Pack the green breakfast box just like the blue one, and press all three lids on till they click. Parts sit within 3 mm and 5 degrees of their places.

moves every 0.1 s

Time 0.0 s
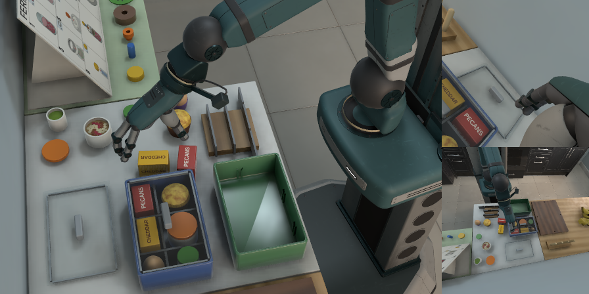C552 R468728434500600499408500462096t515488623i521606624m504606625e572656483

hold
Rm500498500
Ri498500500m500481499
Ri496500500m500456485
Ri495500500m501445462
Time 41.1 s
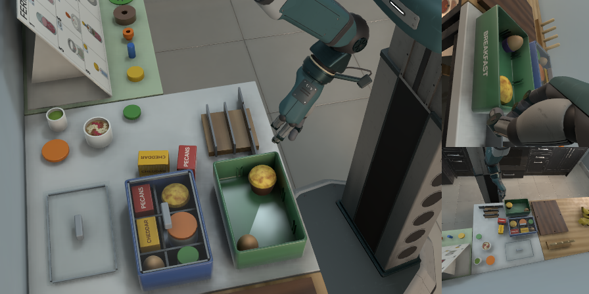C552 R529745459470593523445503417000t546554613i523573626m506538569e508626445

Ri499488499
Rt500499500i499488498
Rt501497502i499488498
Rt501496503i499489497
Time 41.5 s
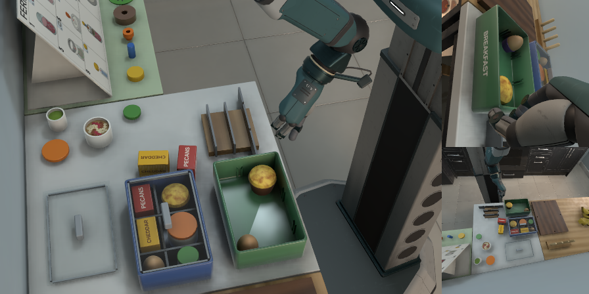C552 R529745459470593523445503417000t547552614i521558624m506538569e508626445

R498501501502499500500t501496503i499489497
R488504508509496497500i499489496
R477507517517492494500
R469508524522488491500
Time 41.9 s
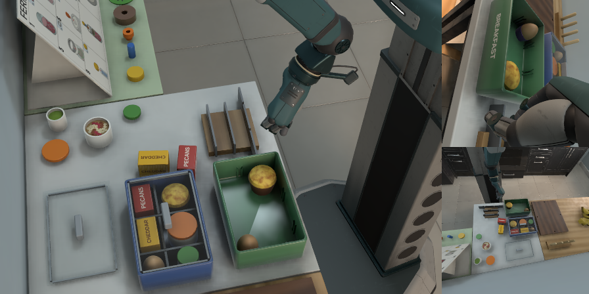C552 R523747465473589537453521414000t548549617i520546620m506538569e505620451

R464509528523485488500
R466508527520484486500
R473506523515486487500
R484503514508491492500
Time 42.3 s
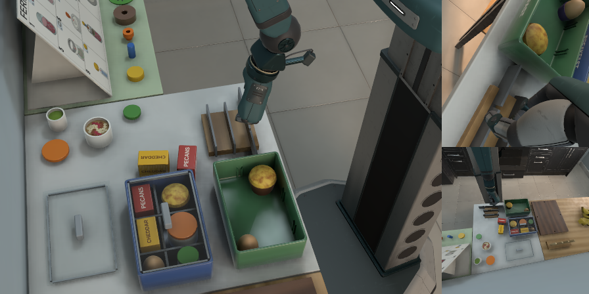C552 R510750475478582553478549416000t548549617i520545619m506538569e502607465

hold
hold
hold
R499509502t500501500
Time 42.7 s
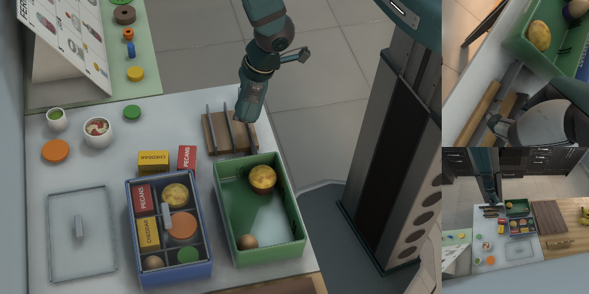C552 R509751476478581554480550416000t548549617i520545619m506538569e502606467

R498517502
R499517501
R500514500
R503510500
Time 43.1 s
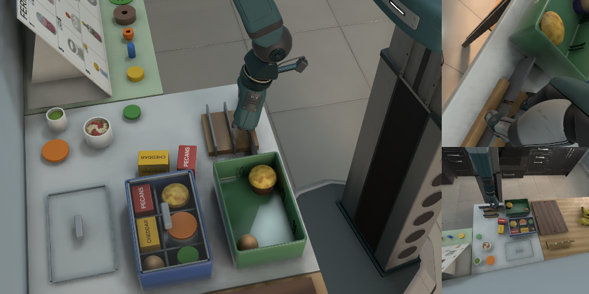C552 R509758477478581554480551416000t548549617i520545619m506538569e500614467

R503507500
R502504499
hold
hold
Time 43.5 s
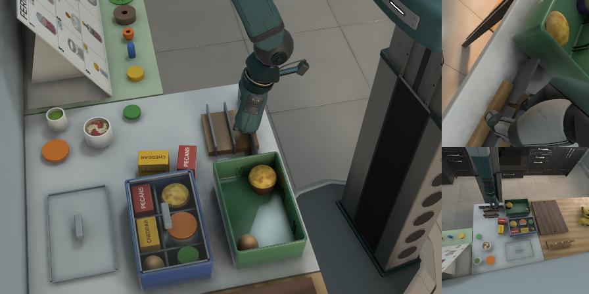C552 R510759476478581554480550416000t548550617i520545619m506538569e500616467

hold
Rt487500502
hold
Rt487501502
Rt487501501
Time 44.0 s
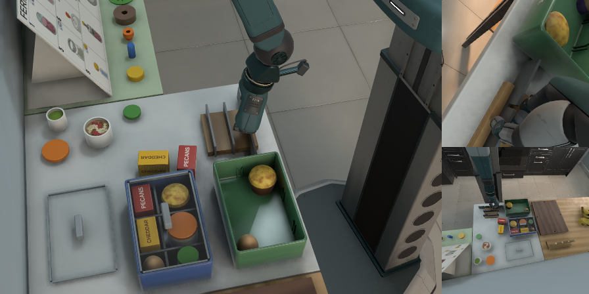C552 R510759476478581554480550416000t537549619i520545619m506538569e500616467

Rt487499501
Rt486498501
Rt487499501i501500501
hold
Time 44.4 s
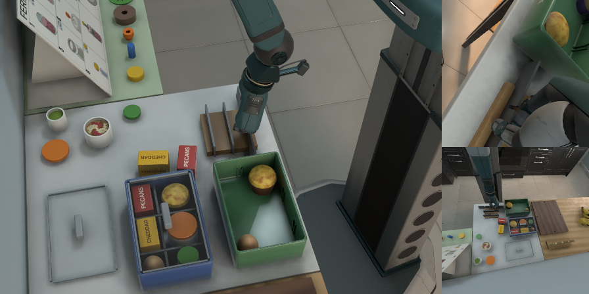C552 R510759476478581554480550416000t535548619i520544619m506538569e500616467

Rt487501502
hold
hold
R500491500
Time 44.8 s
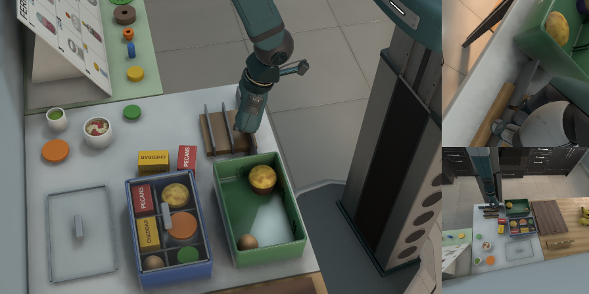C552 R510759476478581554479550416000t536547620i521545620m506538569e500616467

R500481500
R500471501
R500464501500501500500
R500465499498506499500
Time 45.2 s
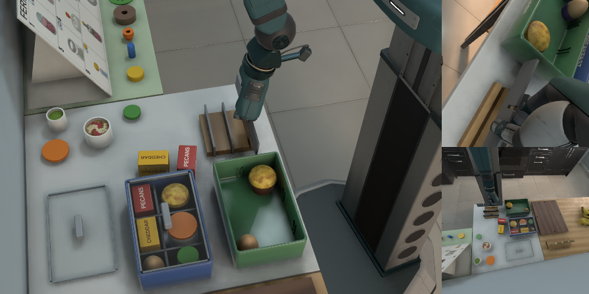C552 R510747476478581554479550416000t536547620i521545620m506538569e503603467

R500472497497512498500
R498484496496515497500
R498495495496517496500
R498500495495517496500
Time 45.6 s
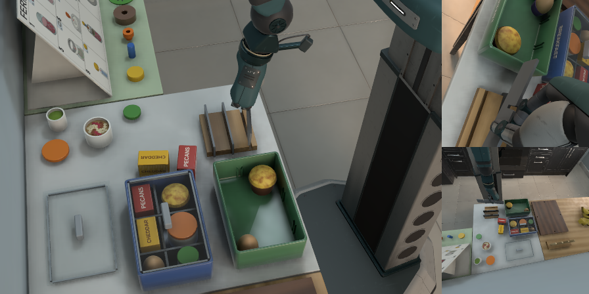C552 R510740474493585552463546419000t536547620i521545620m506538569e506593468

R499500495496517497500
R499499494496518497500
R499500494496518497500
R499500495496517497500
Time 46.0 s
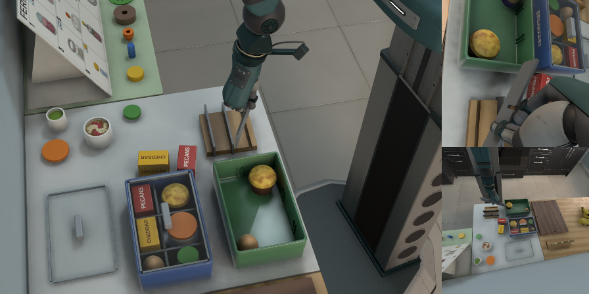C552 R510740472511588546445544429000t536547620i521545620m506538569e507592468

R499500495496517497500
R499500495496518497500
R500500495496518497500
R500500495497517497500
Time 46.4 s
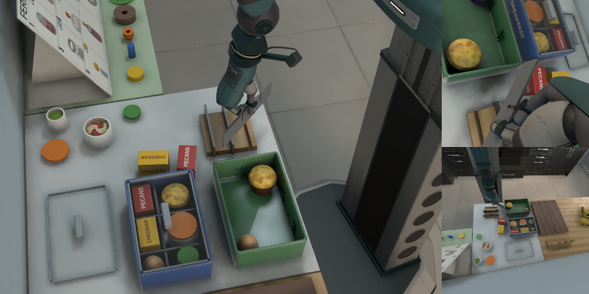C552 R511740469526590536429543444000t536547620i521545620m506538569e507592468

R499500495497517497500
R499499495497517497500
R500499495497517498500
R500500496497518498500
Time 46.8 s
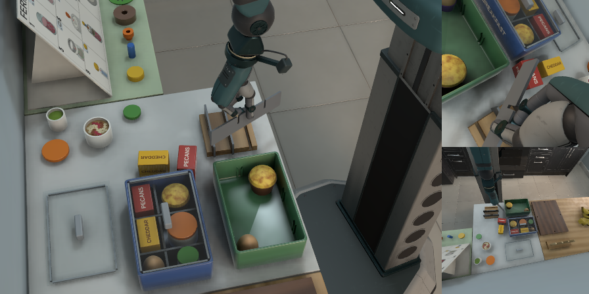C552 R511740467538590523419544462000t536547620i521545620m506538569e507592468

R500501496497518497500
R500500495497518497500
R500500495497518497500
R500500496498517498500
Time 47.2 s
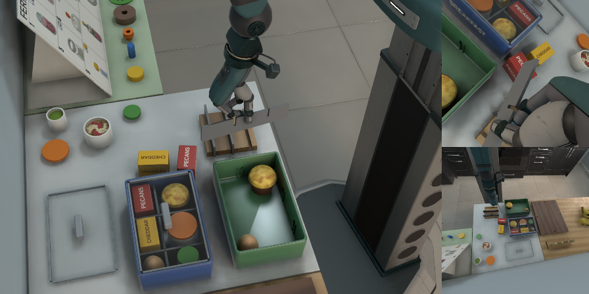C552 R511740464546589507413546483000t536547620i521545620m506538569e507592467

R501500496498517498500
R501500496498518497500
R501500496498518497500
R501500496498518497500
